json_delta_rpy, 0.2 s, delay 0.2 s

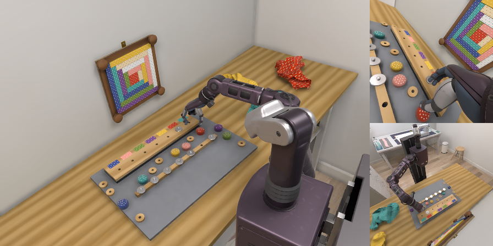R 531 -394 90, -4 14 -99, 96 28 0, 45, tips 13 11 105, 20 69 106, 5 68 105, -8 34 55, -18 33 50. Base. Camera -37 399 881, 47 -62 -63, -83 -55 -9

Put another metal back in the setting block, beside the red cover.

{"arm": {"position": {"x": -26.1, "y": -5.9, "z": -14.1}, "rotation": {"roll": -2.9, "pitch": -1.3, "yaw": -2.4}, "grip": 0.53, "thumb": {"thumb_x": 0.0, "thumb_y": -1.0, "thumb_z": 0.0}, "index": {"index_x": 0.0, "index_y": -1.1, "index_z": -0.2}, "middle": {"middle_x": 0.0, "middle_y": -1.0, "middle_z": 0.0}}}
